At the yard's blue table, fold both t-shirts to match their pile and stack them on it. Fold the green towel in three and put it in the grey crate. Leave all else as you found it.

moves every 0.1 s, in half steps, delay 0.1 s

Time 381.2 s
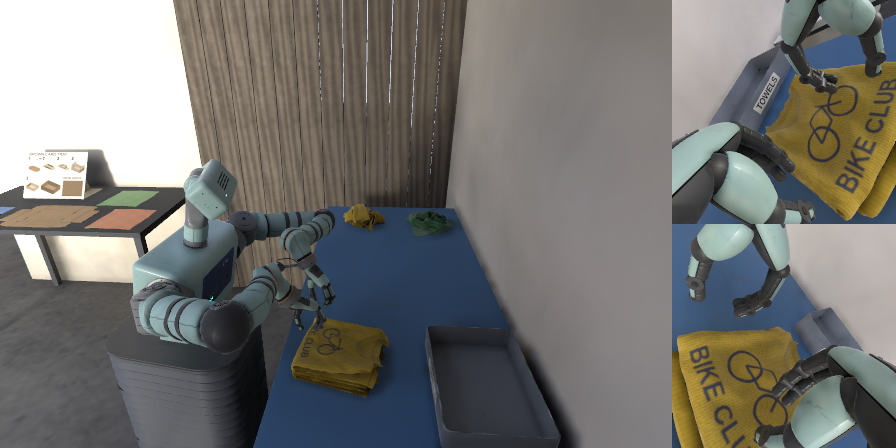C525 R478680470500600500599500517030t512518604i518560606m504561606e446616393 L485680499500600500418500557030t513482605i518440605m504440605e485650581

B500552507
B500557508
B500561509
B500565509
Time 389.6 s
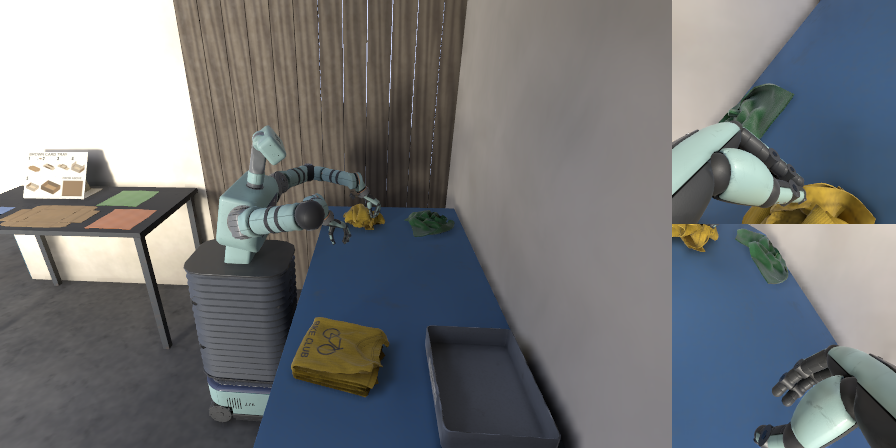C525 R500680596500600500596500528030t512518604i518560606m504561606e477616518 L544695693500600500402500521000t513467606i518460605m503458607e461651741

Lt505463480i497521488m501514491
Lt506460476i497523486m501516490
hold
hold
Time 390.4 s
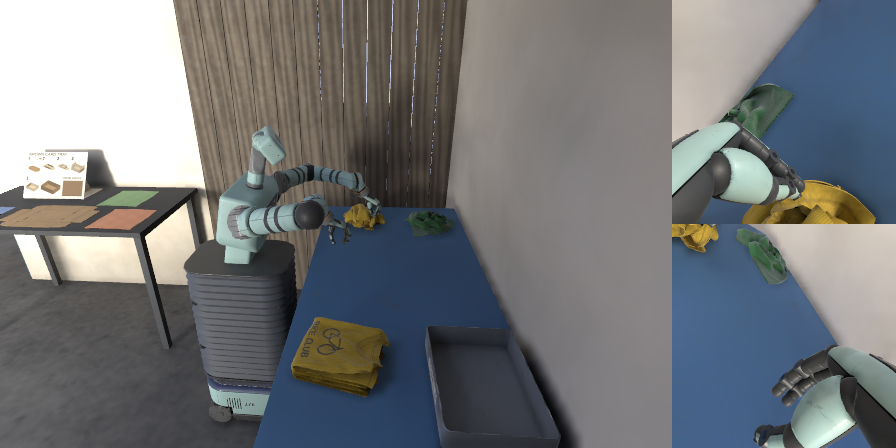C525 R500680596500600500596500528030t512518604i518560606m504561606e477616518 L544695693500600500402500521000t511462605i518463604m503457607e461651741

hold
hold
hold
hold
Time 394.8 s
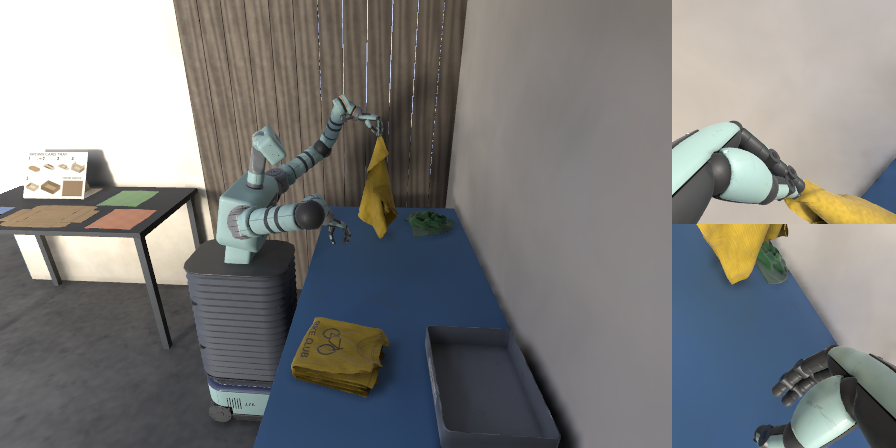C525 R500680596500600500596500528030t512518604i518560606m504561606e477616518 L546587672541591491411542519000t511461604i518463604m503457607e481615721

L491422466496500482500
L489424464496500484500
L488426461496500484500
L487426457496500482500
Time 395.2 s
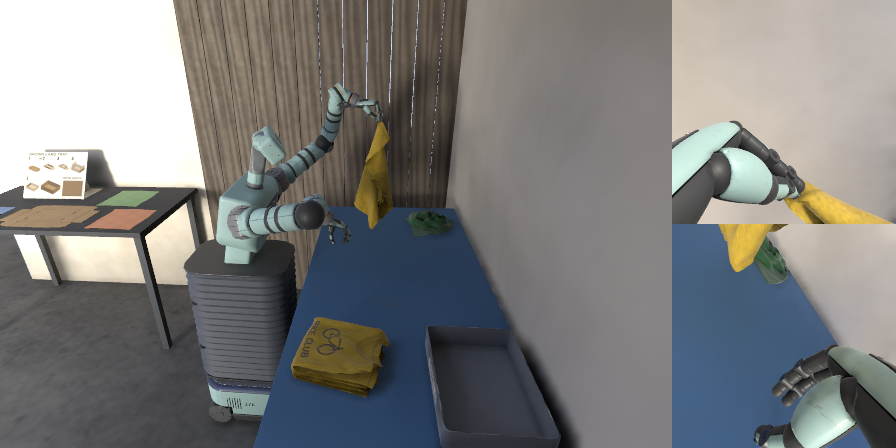C525 R500680596500600500596500528030t512518604i518560606m504561606e477616518 L545570664551585489417552518000t511461604i518463604m503457607e484606712

L486428453498500483500
L485432450498500483500
L486446459497500487500
L491464473498500491500
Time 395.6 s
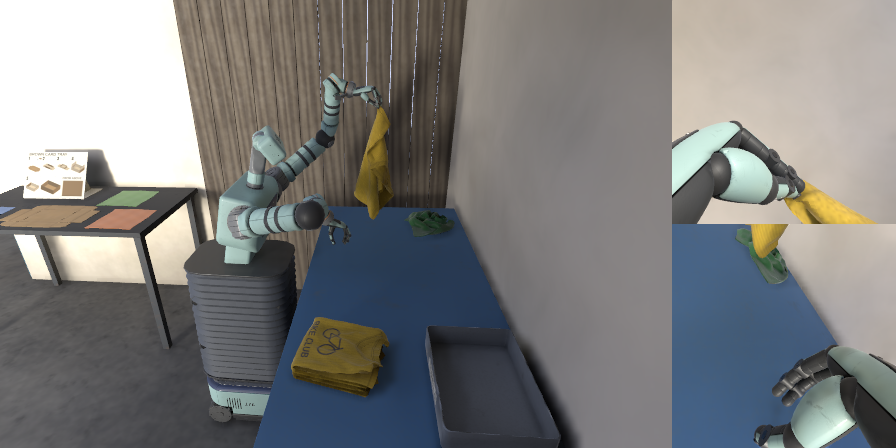C525 R500680596500600500596500528030t512518604i518560606m504561606e477616518 L542555654561578488423562516000t511461604i518463604m503457607e485598702

L494480486
hold
hold
hold
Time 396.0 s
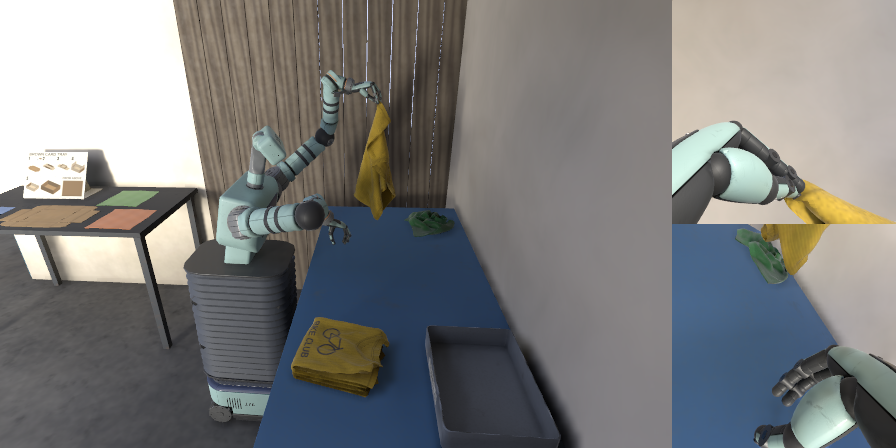C525 R500680596500600500596500528030t512518604i518560606m504561606e477616518 L542552651563577487425564516000t511461604i518463604m503457607e485596698

hold
L496498499501500498500
hold
hold
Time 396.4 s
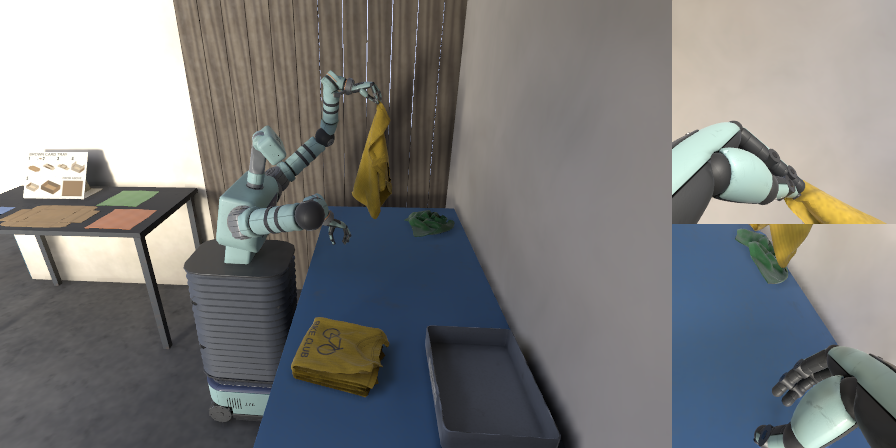C525 R500680596500600500596500528030t512518604i518560606m504561606e477616518 L542552651563576487425565516000t511461604i518463604m503457607e485596699

hold
hold
hold
hold
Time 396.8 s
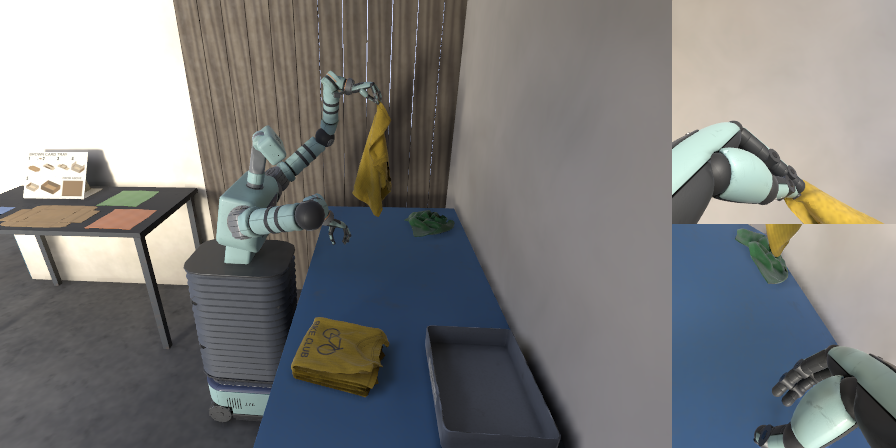C525 R500680596500600500596500528030t512518604i518560606m504561606e477616518 L542552652563576487425565516000t511461604i518463604m503457607e485596699

hold
hold
hold
hold
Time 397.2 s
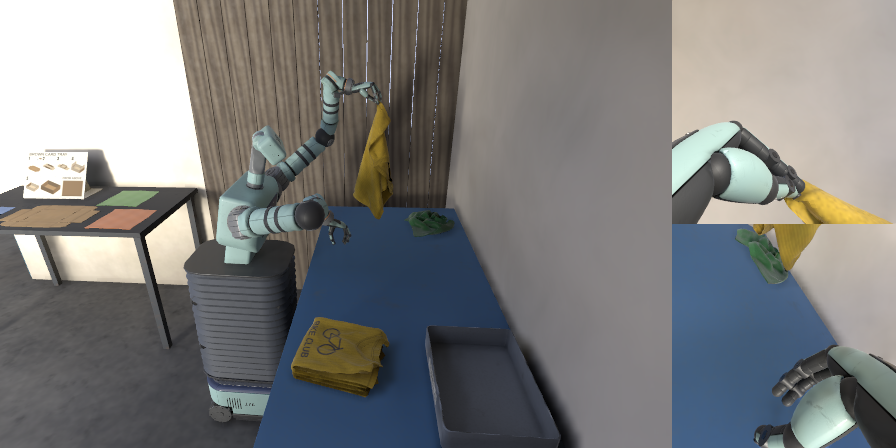C525 R500680596500600500596500528030t512518604i518560606m504561606e477616518 L542552652563576487425565516000t511461604i518463604m503457607e485596699

hold
hold
hold
hold
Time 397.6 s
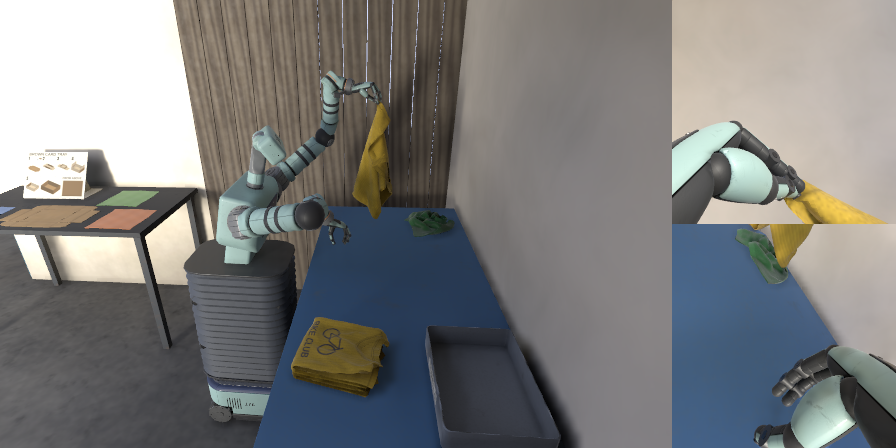C525 R500680596500600500596500528030t512518604i518560606m504561606e477616518 L542552652563576487425565516000t511461604i518463604m503457607e485596699

hold
hold
hold
hold
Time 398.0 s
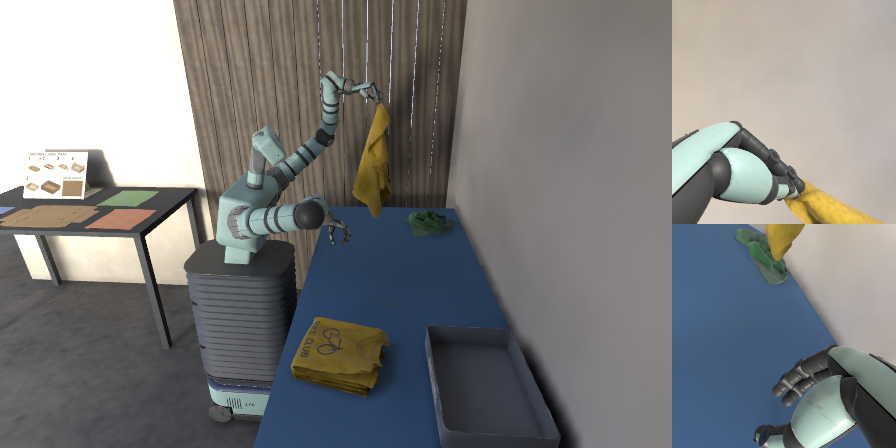C525 R500680596500600500596500528030t512518604i518560606m504561606e477616518 L542552652563576487425565516000t511461604i518463604m503457607e485596699

hold
hold
hold
hold
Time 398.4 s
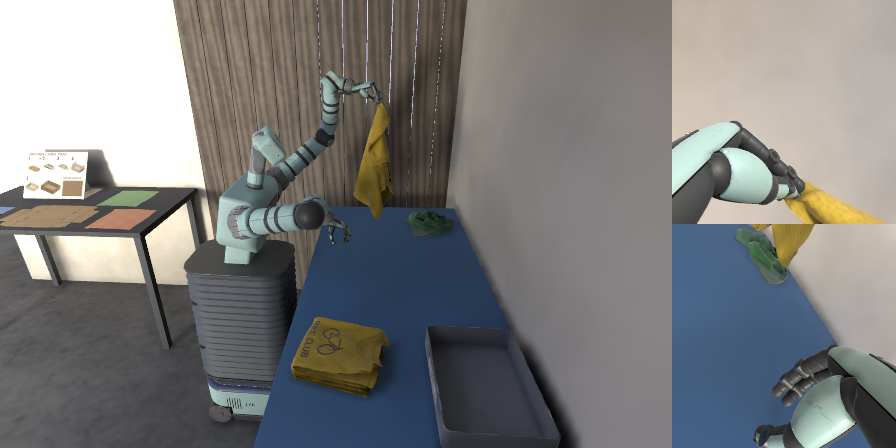C525 R500680596500600500596500528030t512518604i518560606m504561606e477616518 L542552652563576487425565516000t511461604i518463604m503457607e485596699

hold
hold
hold
hold
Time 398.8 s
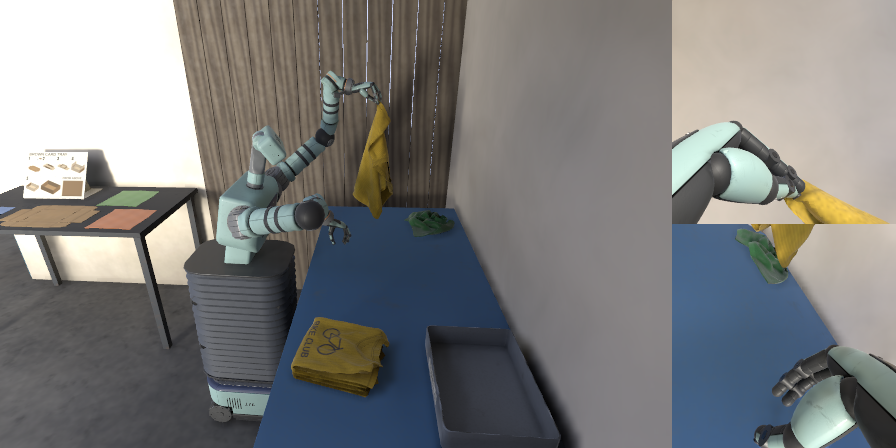C525 R500680596500600500596500528030t512518604i518560606m504561606e477616518 L542552652563576487425565516000t511461604i518463604m503457607e485596699

hold
hold
hold
hold
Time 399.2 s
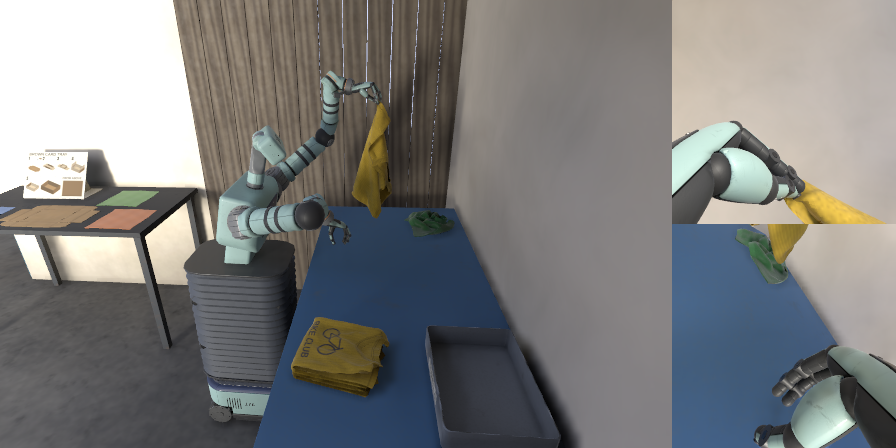C525 R500680596500600500596500528030t512518604i518560606m504561606e477616518 L542552652563576487425565516000t511461604i518463604m503457607e485596699

hold
hold
hold
hold
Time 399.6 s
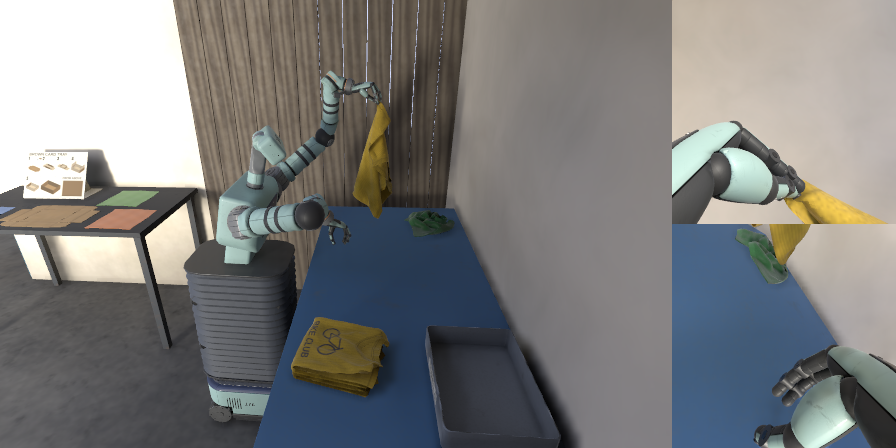C525 R500680596500600500596500528030t512518604i518560606m504561606e477616518 L542552652563576487425565516000t511461604i518463604m503457607e485596699

hold
hold
hold
hold
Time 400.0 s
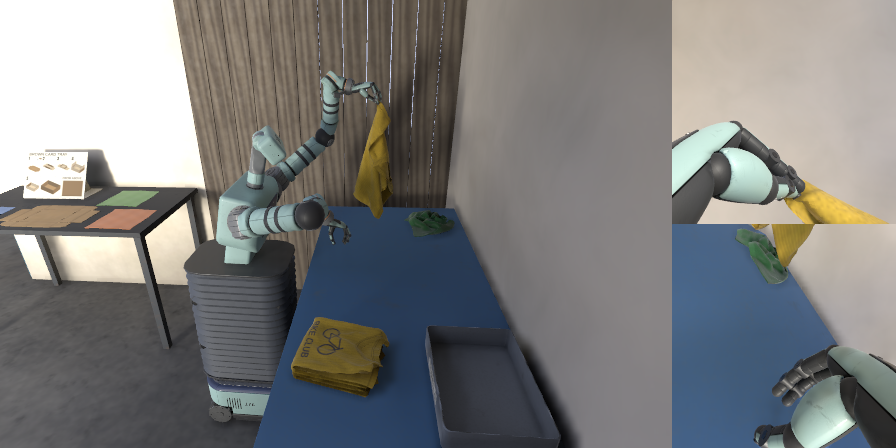C525 R500680596500600500596500528030t512518604i518560606m504561606e477616518 L542552652563576487425565516000t511461604i518463604m503457607e485596699

R496494482 L516504496500498500500
R493492463 L536514491500496500500
R492490444500498500500 L554522486500492500500
R492488431 L565528482500490500500
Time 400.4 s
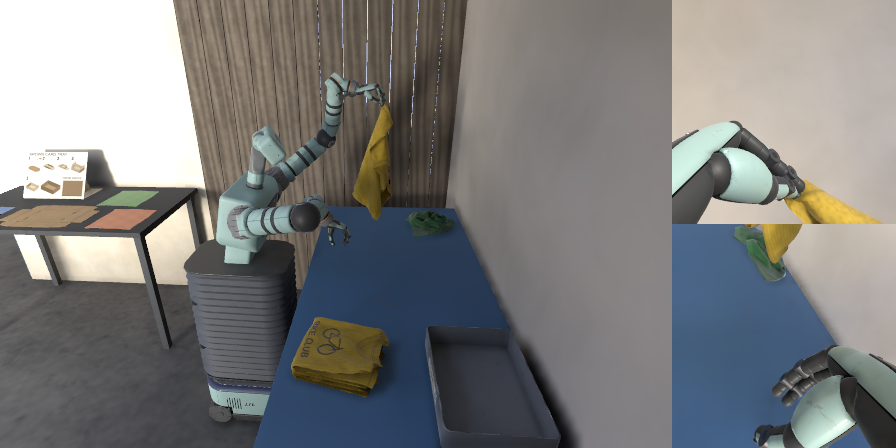C525 R500679591500600500596500528030t512518604i518560606m504561606e474616513 L548555651563577489425564514000t511461604i518463604m503457607e487597697

R492486429500498500500 L567530481501492498500
R493486436500498500500e438518440 L562528486501492498500
R492490454500498500500e461572446 L546522492500494500500e511514484
R494492467e481614457 L528514495501496498500e513512483
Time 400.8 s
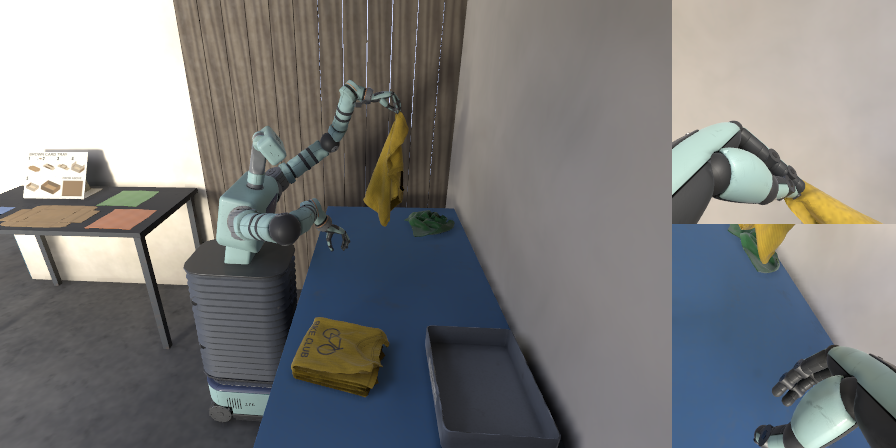C525 R498677577501600500595499530030t512518604i518560606m504561606e460618499 L562562647564577493424564510000t511461604i518463604m503457607e491601692

R496494468e483606471 L521508498501496498500e513512483
R496496470e481576478 L520510495498496499500e509508488
R494494467e472554480 L522512496498494499500
R493490457e455534475 L526516495501492498500
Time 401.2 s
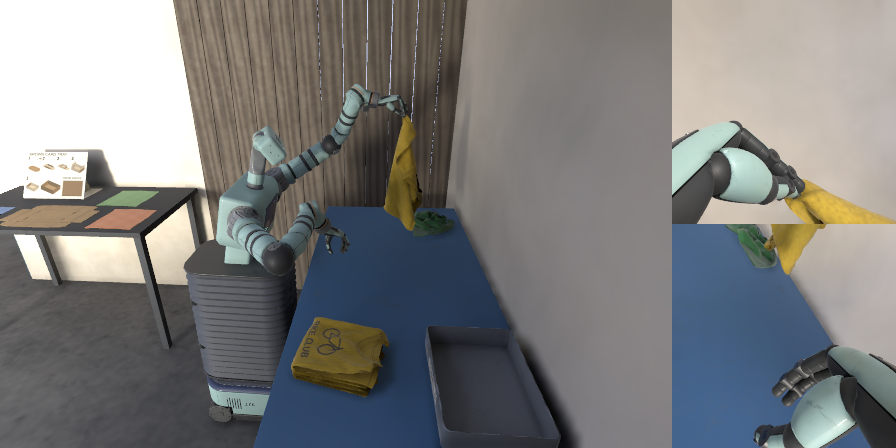C525 R498676569500600501595500530030t512518604i518560606m504561606e455638491 L568565646564577494424564507000t511461604i518463604m503457607e493602689

R491490448498498499500e441510472 L526522495501492498500
R492492446 L518520496500494500500
R493494448499498502500 L509520498499496502500
R493494448 L504516499499496502500
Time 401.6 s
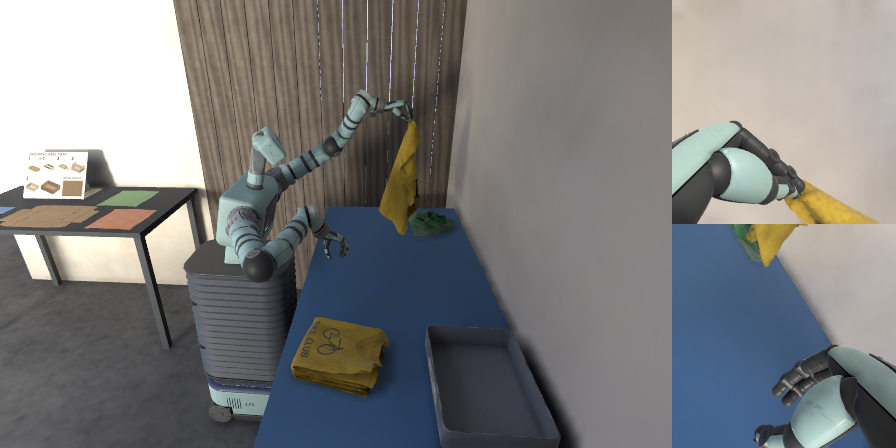C525 R496675558500600500595500531030t512518604i518560606m504561606e442640485 L574570644564577498423564503000t511461604i518463604m503457607e495604686

R493494448500498500500 L504516499
R493492448500496500500 L502514499501500502500
R493492448 L502512499
R493494448500498500500 L502510499499498502500
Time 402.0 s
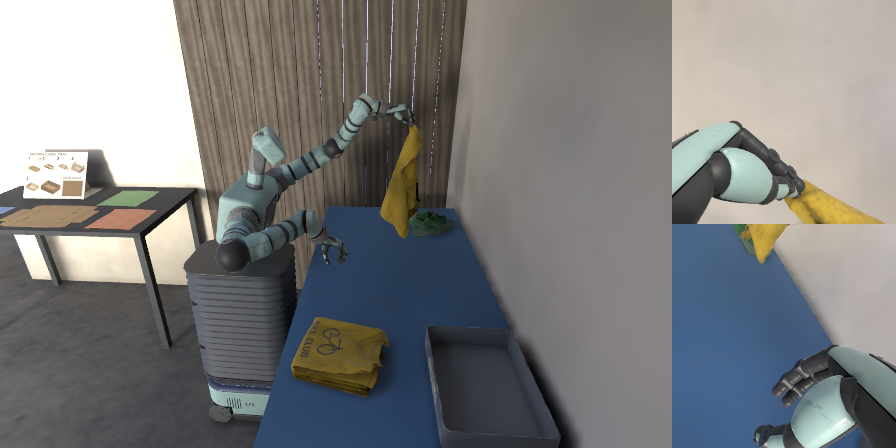C525 R495674546500600500594500533030t512518604i518560606m504561606e426629482 L575574644563578499422563502000t511461604i518463604m503457607e496606686

R491494450500496500500 L501510496499498504500
R492492452 L499510496
R494494455 L499510496499498502500
R493494457500498500500 L501512496499498502500
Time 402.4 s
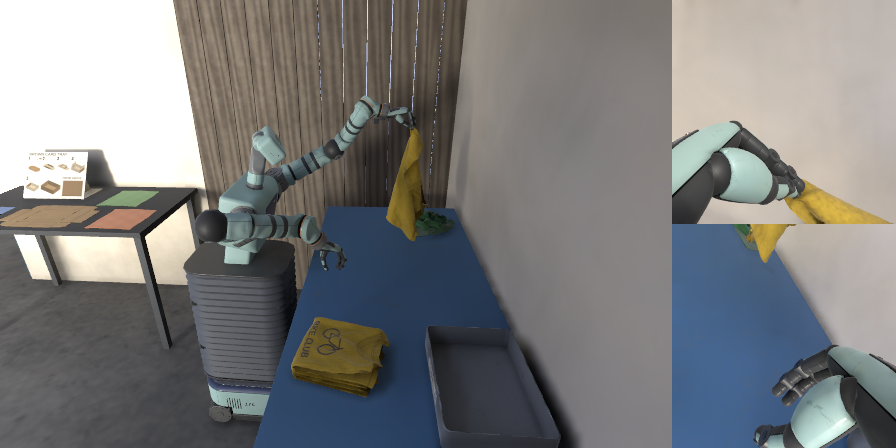C525 R494673535500600500594500535030t512518604i518560606m504561606e413610489 L576577642561579499421561501000t511461604i518463604m503457607e496607685

R493494459498496499500 L500512494
R493494463 L498512493501500502500
R494494469500498500500 L498512493501498504500
R495494474500498500500 L496512491
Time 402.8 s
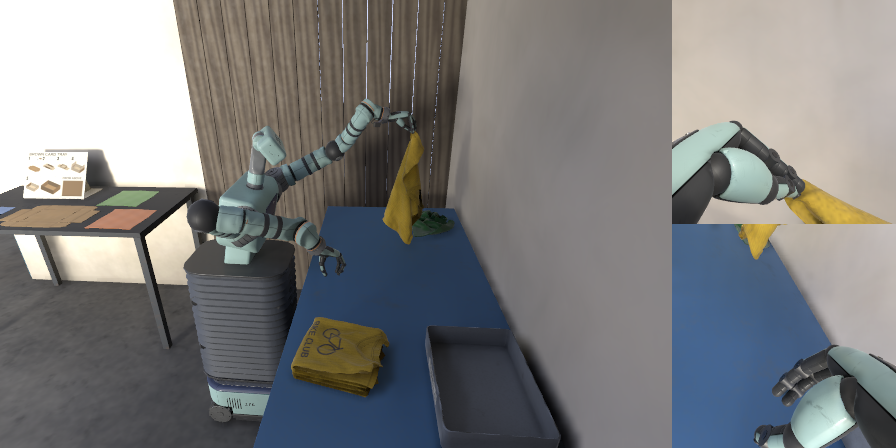C525 R493673526500600500593500537030t512518604i518560606m504561606e407604492 L577580641560580500420560501000t511461604i518463604m503457607e497609685

R493496479498496499500 L496516491499500502500
R495496486 L496518493499500502500
R498496493500498500500 L495514495
L496506499499500502500
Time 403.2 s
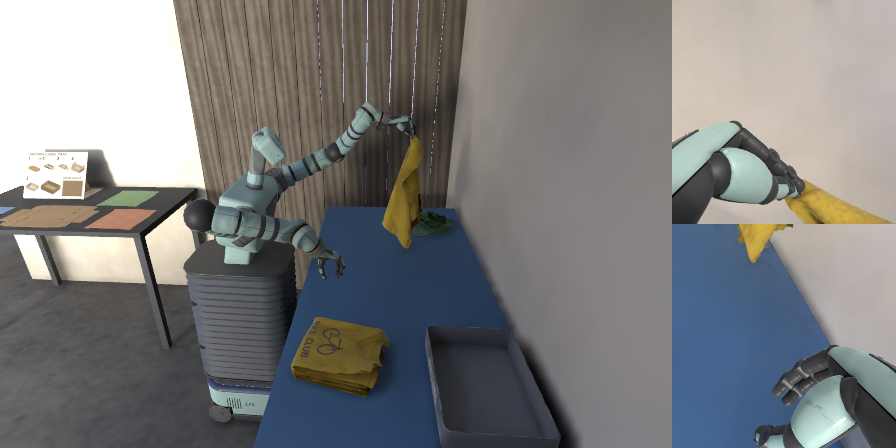C525 R493672522500600500592500539030t512518604i518560606m504561606e405603493 L576585638558581500419558500000t511461604i518463604m503457607e498610684

hold
R496496501
hold
hold
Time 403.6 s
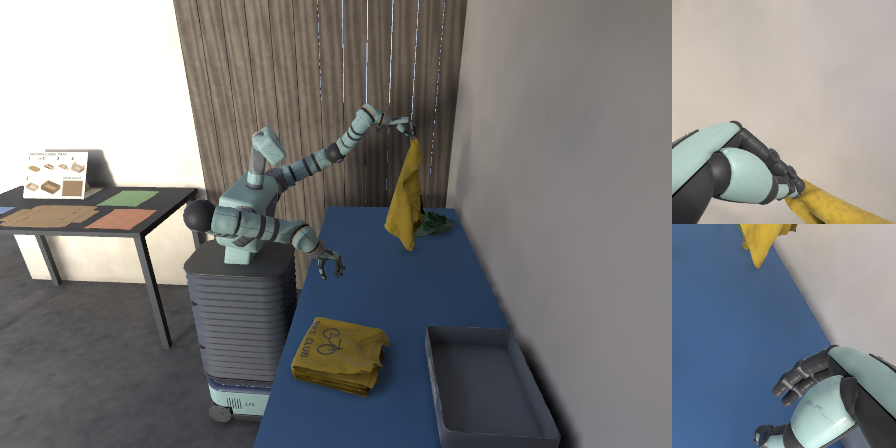C525 R492672522500600500592500539030t512518604i518560606m504561606e405604493 L576585638558582500418558500000t511461604i518463604m503457607e498611684

hold
hold
L496498505
hold
